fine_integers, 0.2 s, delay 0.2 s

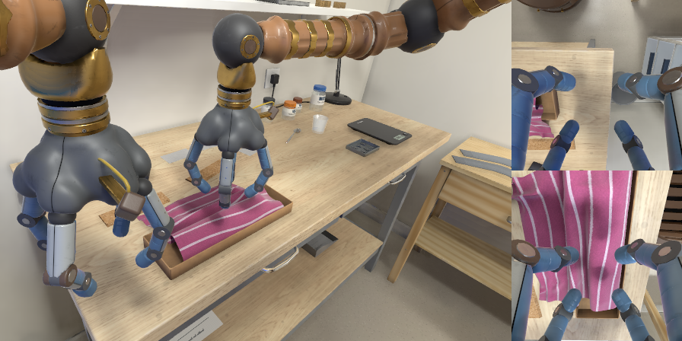R 557 61 1007, 0 0 -100, -72 70 0, 69, tips 0 -44 179, 45 0 179, 0 44 179, -44 0 179. L 486 328 1048, 0 0 -100, -71 70 0, 79, tips 0 49 179, 49 0 179, 0 -49 179, -50 0 179. Base. Camera 161 407 1367, 59 -63 -51, -68 -72 10
55662,6139,100673,-12214,28920,-8,6876,0,-4433,17895,4452,-12,17864,-5,4403,17888,-4389,-19,17875,48628,32833,104842,12169,-28961,-42,7915,0,4946,17909,4938,-15,17895,31,-4930,17902,-4970,-16,17916,0,0,0

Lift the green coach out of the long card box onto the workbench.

55571,6250,99206,-12151,28950,-11,6860,0,-4408,17892,4407,-11,17861,-5,4372,17891,-4366,-19,17876,48576,32858,104823,12168,-28937,-67,7916,0,4903,17906,4905,-14,17894,31,-4899,17901,-4981,-16,17911,5,-7,-2
